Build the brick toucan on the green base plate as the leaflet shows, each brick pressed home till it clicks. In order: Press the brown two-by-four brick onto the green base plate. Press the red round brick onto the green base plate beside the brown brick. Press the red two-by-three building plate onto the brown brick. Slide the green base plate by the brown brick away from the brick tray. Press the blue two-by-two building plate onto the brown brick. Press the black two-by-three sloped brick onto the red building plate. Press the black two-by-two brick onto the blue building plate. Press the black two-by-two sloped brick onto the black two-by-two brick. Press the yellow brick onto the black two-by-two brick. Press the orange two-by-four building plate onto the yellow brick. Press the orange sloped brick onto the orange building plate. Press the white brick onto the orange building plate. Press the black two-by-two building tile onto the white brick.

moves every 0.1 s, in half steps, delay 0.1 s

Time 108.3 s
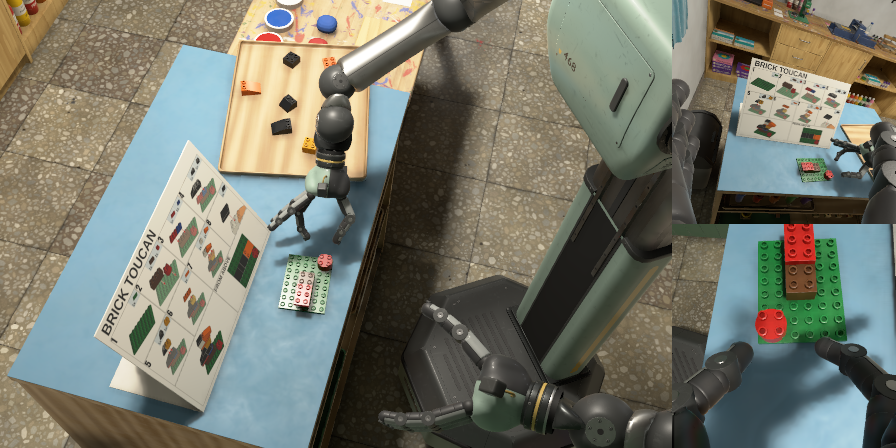C558 R503830450490575435401496510045t500468645i523603629m500531647r477603629e568754538 L534725337412525540534473590126t500576645i523426647m500426647r477426647e655747332

R505500609501494496500
R489500612501494498500
R478500607501494498500
R470500611501494498500
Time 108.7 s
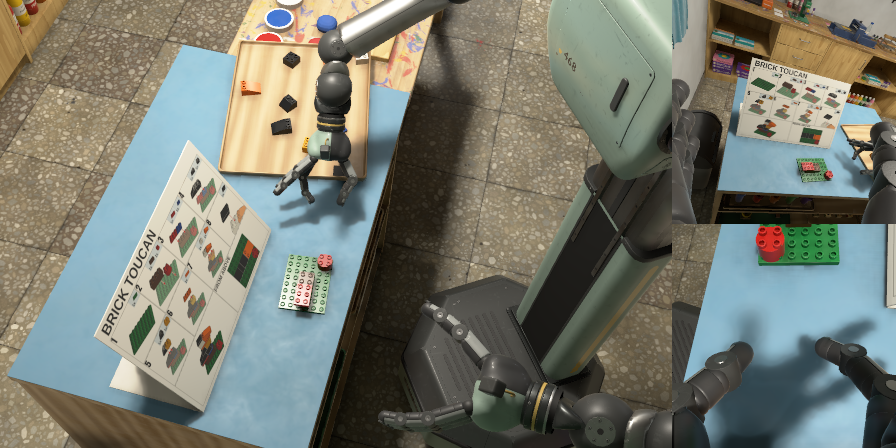C558 R504830477495576435400498505045t500468645i523603629m500531647r477603629e570746550 L534725337412525540534473590126t500576645i523426647m500426647r477426647e655747332

R472500605501494498500
R476502596501496498500
R481504576501496498500
R487508551
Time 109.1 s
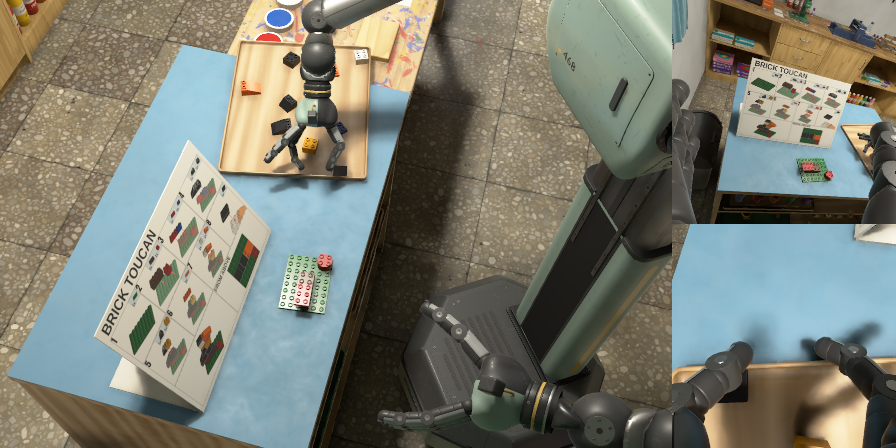C558 R498831496498576435400499502045t500468645i523603629m500531647r477603629e563739554 L534725337412525540534473590126t500576645i523426647m500426647r477426647e655747332

R493512529503498499500
R499508513
R501502503
hold
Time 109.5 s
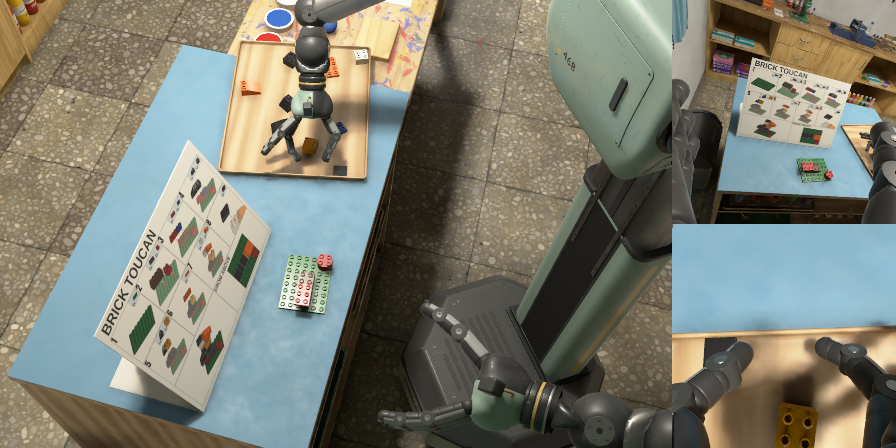C558 R496833504500577436400500500045t500468645i523603629m500531647r477603629e558738552 L534725337412525540534473590126t500576645i523426647m500426647r477426647e655747332

hold
R502498501
hold
hold
R501500498
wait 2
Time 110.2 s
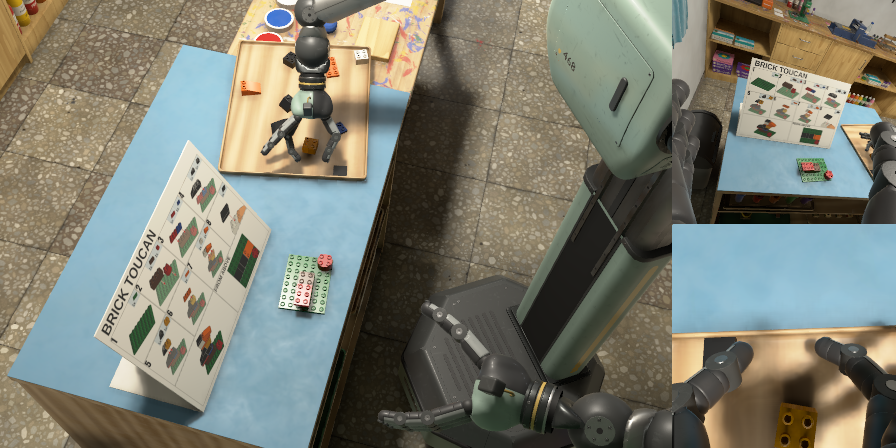C558 R496833504500577436400500500045t500468645i523603629m500531647r477603629e558738552 L534725337412525540534473590126t500576645i523426647m500426647r477426647e655747332

hold
R504510501
R503522503
R501526503
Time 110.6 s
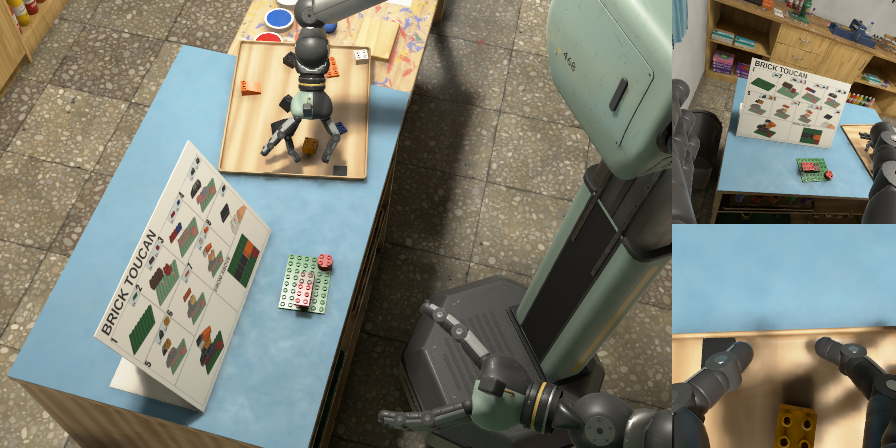C558 R496834504500577436400500500045t500468645i523603629m500531647r477603629e558738552 L534725337412525540534473590126t500576645i523426647m500426647r477426647e655747332

R502524501
R503518497
R501512496
R500506494
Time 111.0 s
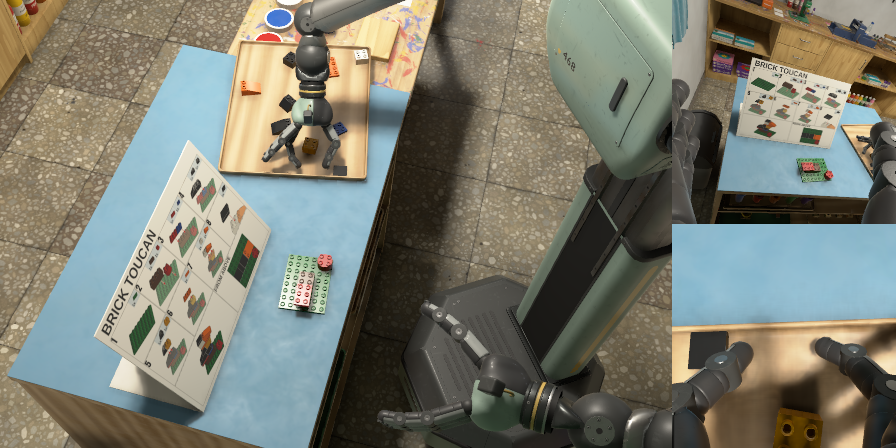C558 R496840504500577436400500500045t500468645i523603629m500531647r477603629e555740548 L534725337412525540534473590126t500576645i523426647m500426647r477426647e655747332

R502500488
R501498485500502500500
R498498482500504500500
R496498477500504500500
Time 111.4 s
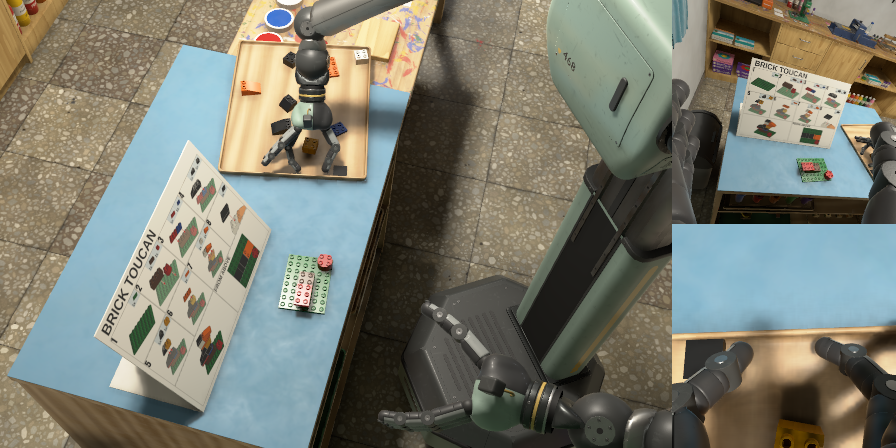C558 R496841502500577436400500500045t500468645i523603629m500531647r477603629e555741547 L534725337412525540534473590126t500576645i523426647m500426647r477426647e655747332

R496498473499504502500m500501500
R494498470499504502500
R496498466500506500500
R494498461500506500500
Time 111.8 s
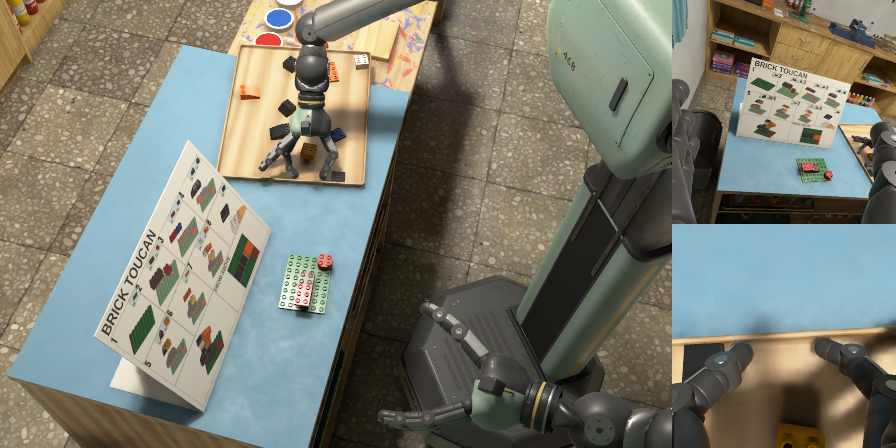C558 R494841497497577436400500504045t500468645i523603629m500530646r477603629e557742546 L534725337412525540534473590126t500576645i523426647m500426647r477426647e655747332

R492498460500506500500
R491498456500508500500t500499500
R492498454500508500500
R494498459500508500500
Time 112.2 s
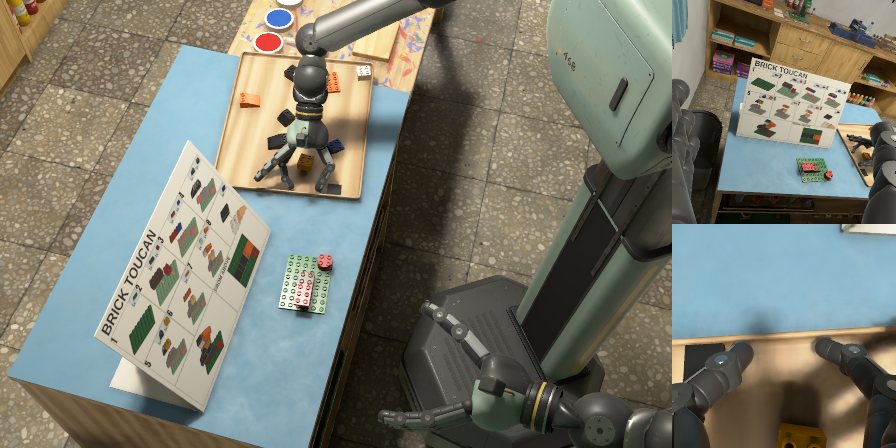C558 R492841488494577436400500509045t500468645i523603629m500531646r477603629e558745544 L534725337412525540534473590126t500576645i523426647m500426647r477426647e655747332

R493498463499508502500
R494500466499506502500
R495500468500506500500
R495500474500506500500
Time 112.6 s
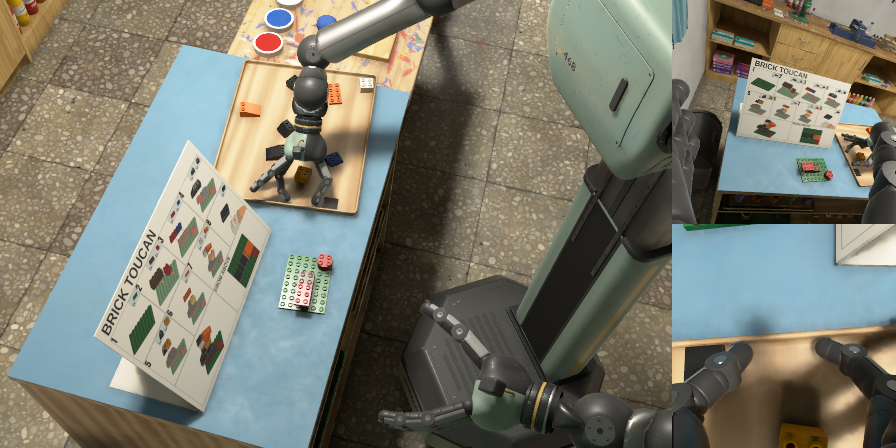C558 R491840481491577436401500514046t500467645i523603629m500531646r477603629e559748541 L534725337412525540534473590126t500576645i523426647m500426647r477426647e655747332

R496500477
R498500482500504500500
R499500485
hold
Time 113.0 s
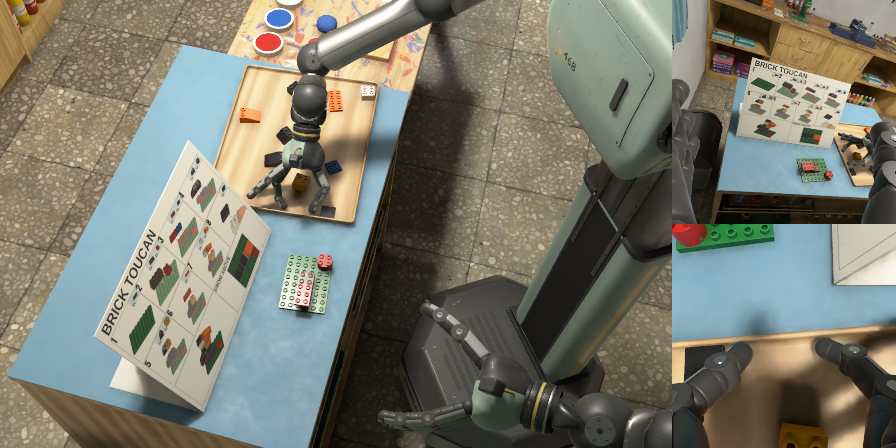C558 R489840475489577437401500517046t500467645i523603629m500531646r477603629e559749539 L534725337412525540534473590126t500576645i523426647m500426647r477426647e655747332

R501500496
hold
hold
R503490503
R505478508502502501500
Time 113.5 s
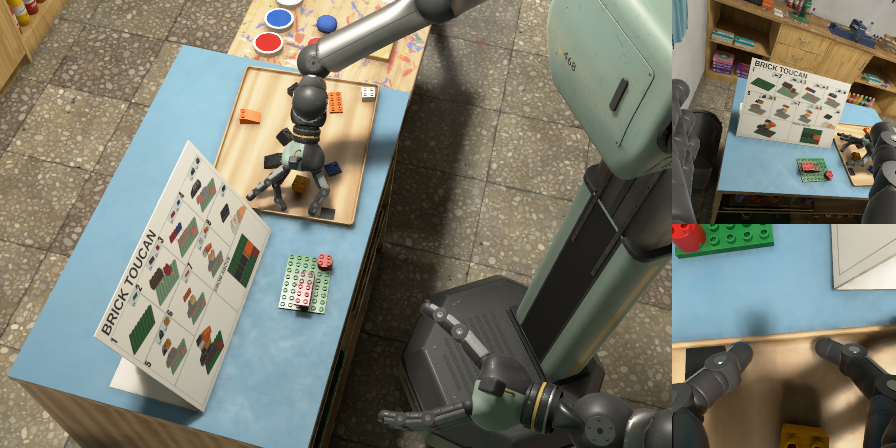C558 R489840474489577437402501518046t500467645i523603629m500531646r477603629e559750538 L534725337412525540534473590126t500576645i523426647m500426647r477426647e655747332

R509470516508510497500
R515466521512520492500
R519466522514524491500
R517468522515524489500
